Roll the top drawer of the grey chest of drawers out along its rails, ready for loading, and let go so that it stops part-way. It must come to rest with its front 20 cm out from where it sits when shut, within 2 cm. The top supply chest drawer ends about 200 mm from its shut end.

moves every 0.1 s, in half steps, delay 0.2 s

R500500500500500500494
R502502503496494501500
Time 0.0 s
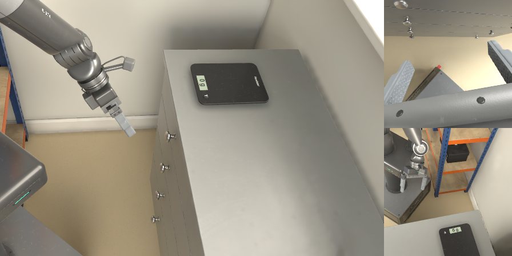C551 R489705418553583484534462414110e410580381

R505508511490484502485
R511514522485476503500
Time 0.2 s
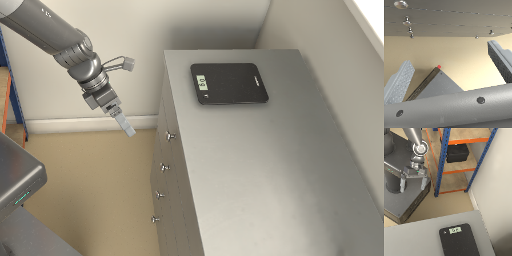C551 R489705418553583484536461415110e410580382

R516520530481472504484
R521526537478470503500
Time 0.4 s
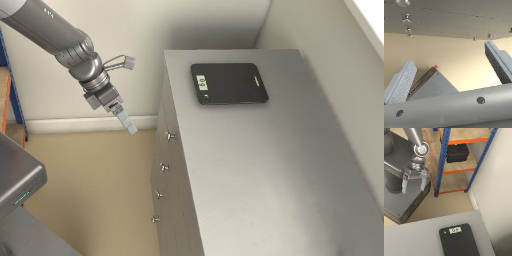C551 R490707421553583484546456423091e413581384

R524532542478468503491
R527534545480468502500
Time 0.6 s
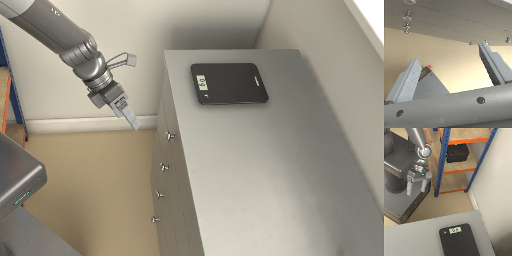C551 R492710424554582483553451430086e417583388

R528536544480468502492
R529538541478468503500
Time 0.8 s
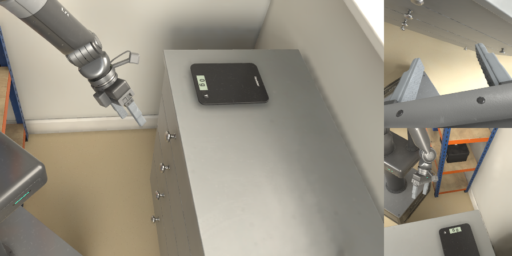C551 R496714430555582483563446444073e422586393

R531538537478468503491
R532540531478468503500
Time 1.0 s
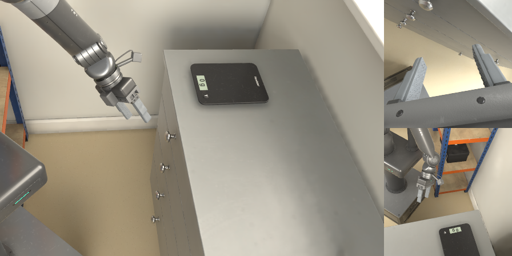C551 R499719434556581483570442457065e427589398

R532544529481468504491
R536546524481468504500
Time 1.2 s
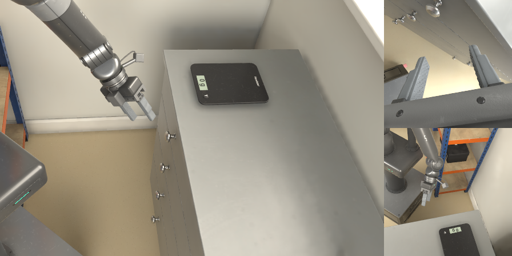C551 R502722437557580483574441467061e432592402

R539546517478468503491
R534544510478466503500e530534533
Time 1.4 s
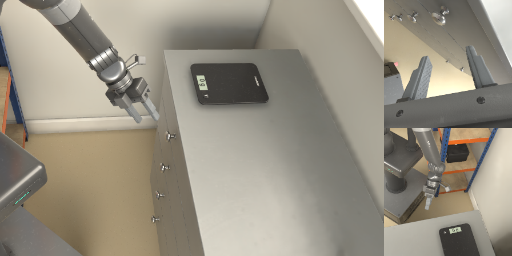C551 R505727439558580484578440481052e436596406

R529538504478466503491
R524530503480468502500
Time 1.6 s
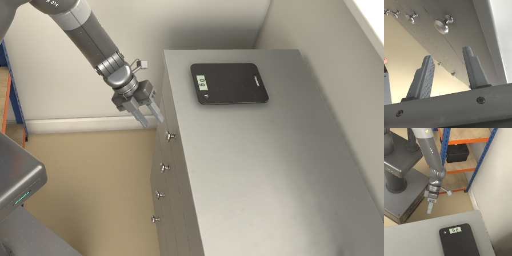C551 R510733441559579484580440500039e440600410

R520522498480470502495
R514516500482472503500
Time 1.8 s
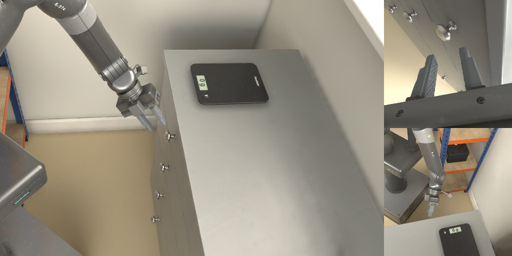C551 R512736441560579485580441510034e443603412

R509510499485478503500
R504506499491488501500
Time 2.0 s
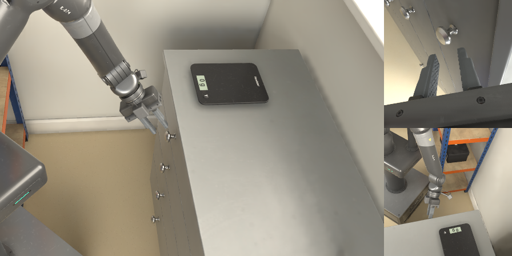C551 R514737441560578485579443523029e444604413

hold
R498500501500498500500
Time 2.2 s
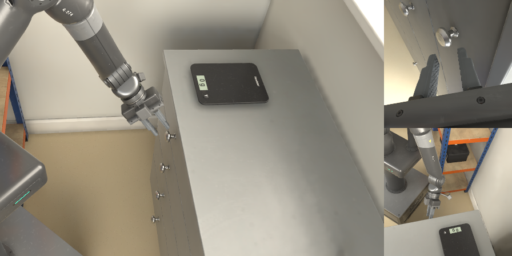C551 R514738440561578486578445530029e445605413

hold
hold
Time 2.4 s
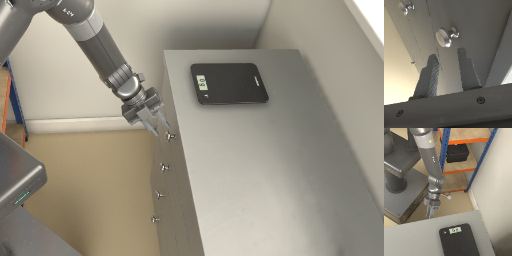C551 R514738441561578486578445530029e445605413

R503504505
R505512511
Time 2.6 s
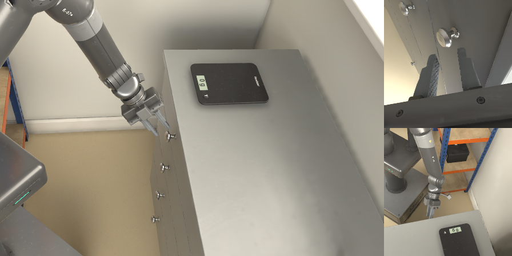C551 R514738441561578486578445530029e445605413

R509522513
R514526512
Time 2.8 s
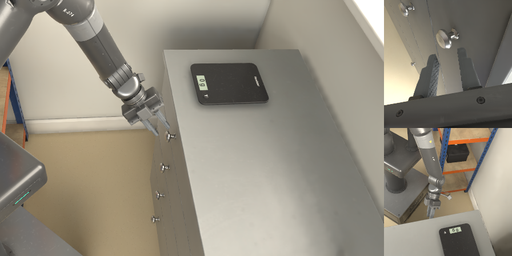C551 R515740442561578486578445530029e446606414

R516526506
R516522501
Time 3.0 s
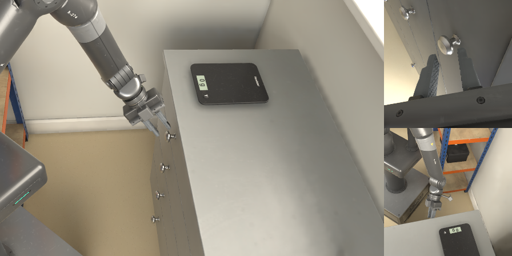C551 R517743443561578486578445530029e447609416

R513516498
R510510498
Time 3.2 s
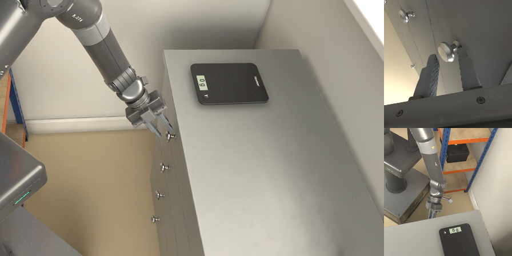C551 R518745443561578486578445530029e449611417

R506506498
hold
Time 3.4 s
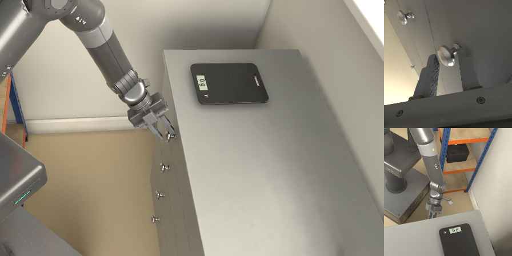C551 R519746443561578486578445530029e450612417

hold
R499500498500500500480
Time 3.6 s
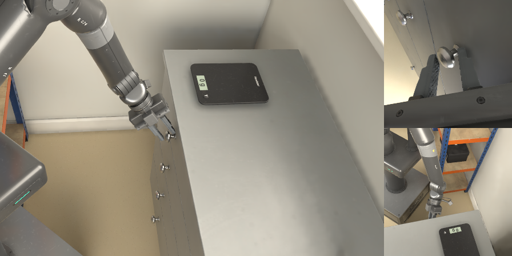C551 R519747443561578486578445530029e451612417

hold
hold
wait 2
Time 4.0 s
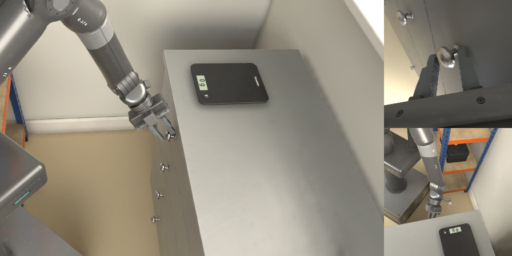C551 R519747443561578486578445530028e451612417

R500500500
hold
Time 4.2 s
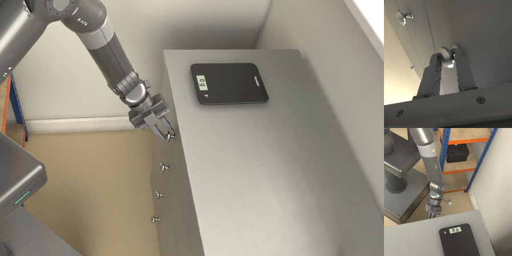C551 R520747443560578486578445530022e451612417

hold
R493502497
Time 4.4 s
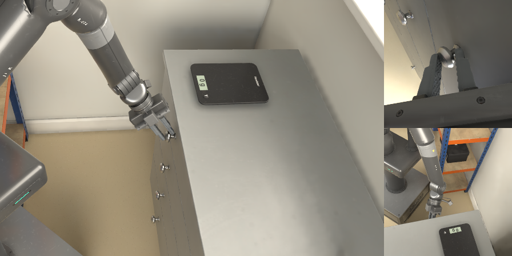C551 R519747443560579486578446530022e451612417

R485504496
R474506494
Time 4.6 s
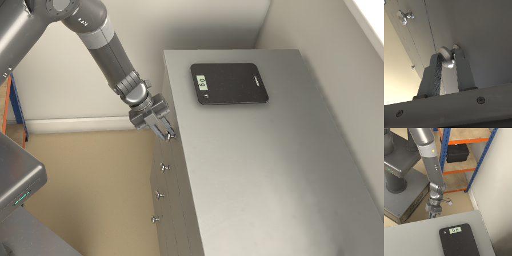C551 R519747443560579486578446530022e451612417

R460508492
R440508488
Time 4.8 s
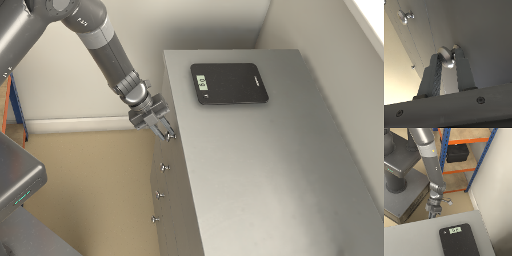C551 R519747443561578486578445530022e450612417

R426506486
R419504486
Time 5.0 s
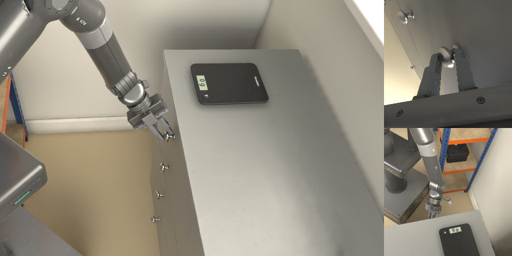C551 R514747442561578486577444530022e448611418

R420502488
R415500487
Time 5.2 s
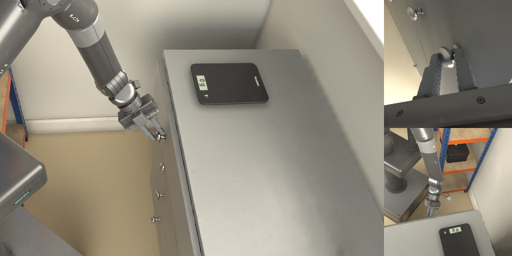C551 R506747441561578486578445530022e445608418

R412500486
R413500488
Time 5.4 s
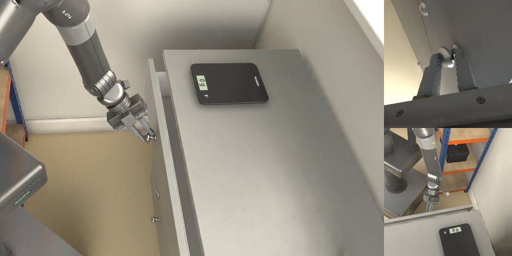C551 R498747439560579486578445530022e442606418

R416500488
R424498490
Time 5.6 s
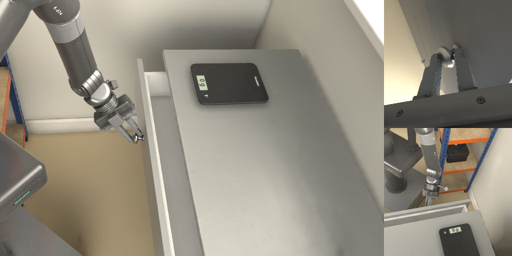C551 R489747437560579486578446530022e439605418

R434498493
R445498495
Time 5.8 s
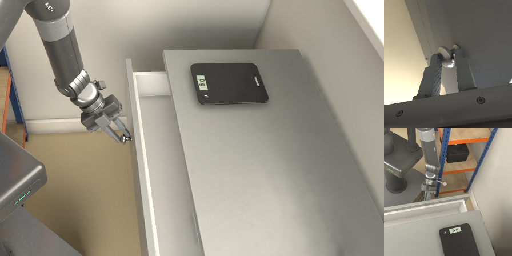C551 R481747436560579486578446530022e436604419

R453498496e476496512
R464498498e478496511
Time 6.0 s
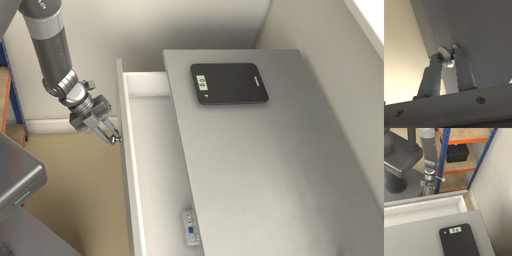C551 R476747435560579485579446530022e435603420

R476498500
R485498503
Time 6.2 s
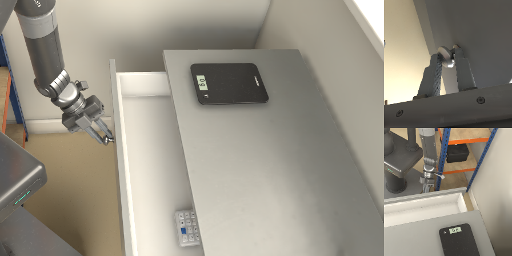C551 R472747434560579485579446530022e432602420

R490498502
hold
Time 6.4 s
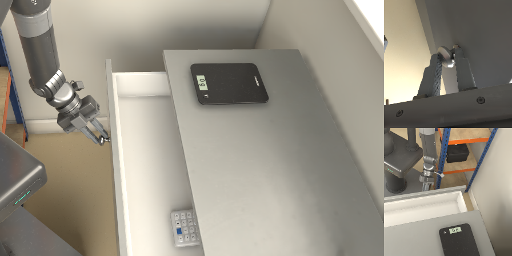C551 R471747434560579485579446530022e432602421

R495498503
R495498503500500497510
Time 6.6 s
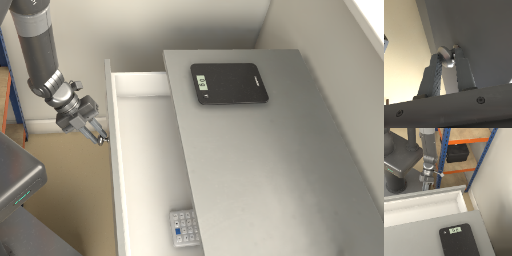C551 R470747434560579485579446530022e432602421

R493496505500500497509
hold
R493494505
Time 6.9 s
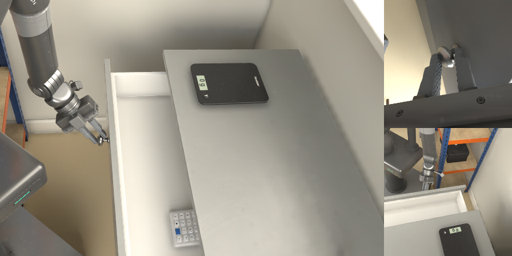C551 R470747434560579485579446530022e432602421

R496494501
R494490502
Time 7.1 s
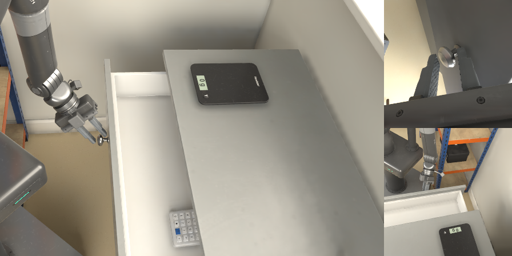C551 R469746435560578485578445530032e431602421

R490486502500500500517
R481474504501500502500
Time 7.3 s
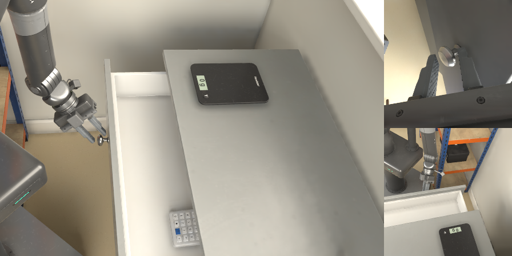C551 R469746435561578485578445530031e430601420

R472464505500500503540
R456454507499500506500
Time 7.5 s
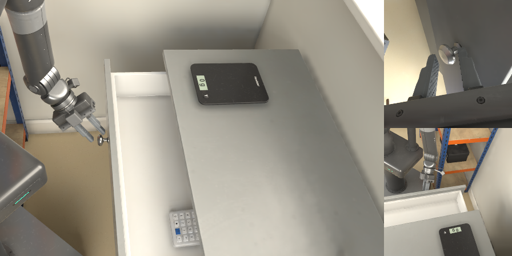C551 R467743435560579486578445530031e428599419

R443450506499502508539
R436452503499504508500
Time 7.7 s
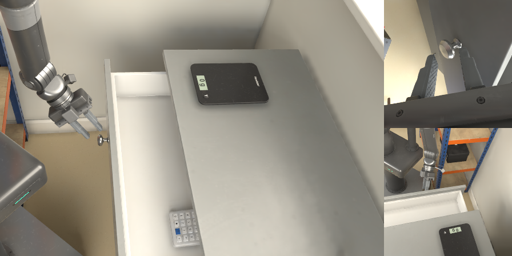C551 R462738436559580485579447530048e424595415

R438458502497504507500
R450468501499502506500
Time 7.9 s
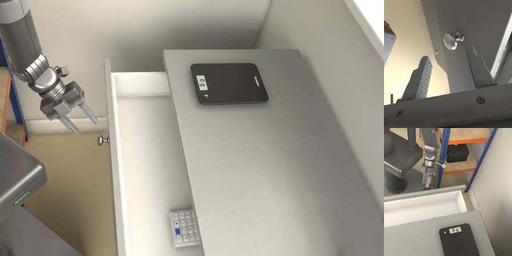C551 R455733437556581485581450529066e419591410

R463478499
R480490499500500503500
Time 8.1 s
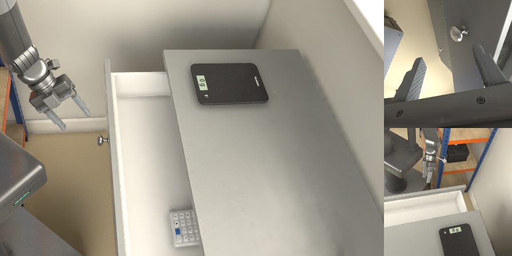C551 R449729437554582484582451529078e416588406

hold
hold
